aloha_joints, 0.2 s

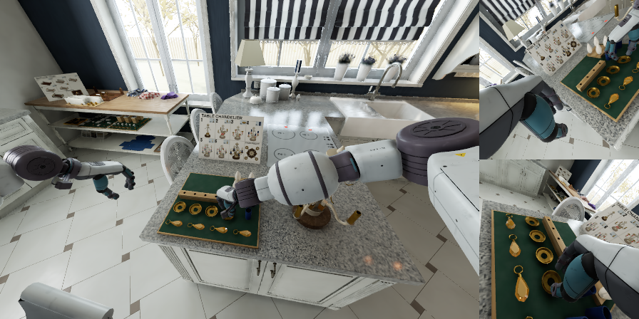R joints 99 17 -121 112 35 -43 75, 523 164 58, 0 1 -100, 66 75 1, 34, tips 21 31 153, 30 85 155, 6 85 154. L joints 121 112 -117 122 82 -51 -4, 427 559 202, 0 0 -100, -96 26 0, 34, tips 21 -31 153, 30 -85 155, 6 -85 155. Torso joints 555. Base. Head 13 40. Camera 129 19 696, 75 17 -64, 22 -98 0
[2.114, 1.952, -2.048, 2.127, 1.424, -0.890, -0.069, 0.29, 0.021, -0.031, 0.153, 0.030, -0.085, 0.155, 0.006, -0.085, 0.155, 1.734, 0.304, -2.106, 1.952, 0.612, -0.758, 1.316, 0.28, 0.021, 0.031, 0.153, 0.030, 0.085, 0.155, 0.006, 0.085, 0.154, 0.555, 0.000, 0.000, 0.000, 0.219, 0.690]

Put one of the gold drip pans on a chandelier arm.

[2.114, 1.951, -2.049, 2.127, 1.424, -0.890, -0.069, 0.29, 0.021, -0.031, 0.154, 0.030, -0.084, 0.155, 0.006, -0.086, 0.155, 1.734, 0.304, -2.106, 1.952, 0.613, -0.757, 1.316, 0.42, 0.021, 0.021, 0.153, 0.030, 0.095, 0.155, 0.006, 0.094, 0.154, 0.555, 0.000, 0.000, 0.000, 0.217, 0.690]
